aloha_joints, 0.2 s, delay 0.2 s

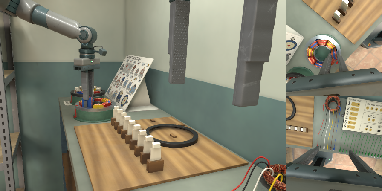R joints 80 51 -78 130 -92 97 -102, 467 -233 286, 0 0 -100, 0 -100 0, 128. L joints 43 82 -67 109 75 -70 -14, 434 538 105, 0 1 -100, -68 -73 0, 24. Torso joints 833. Base. Camera 286 -477 331, 36 91 -21, 93 -37 3
[0.753, 1.426, -1.176, 1.910, 1.313, -1.221, -0.243, 0.19, 1.404, 0.898, -1.367, 2.264, -1.605, 1.690, -1.787, 1.00, 0.833, 0.000, 0.000, 0.000]

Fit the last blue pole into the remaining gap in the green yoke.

[0.763, 1.396, -1.256, 1.867, 1.279, -1.156, -0.237, 0.00, 1.403, 0.899, -1.367, 2.265, -1.606, 1.689, -1.787, 1.00, 0.833, 0.000, 0.000, 0.000]
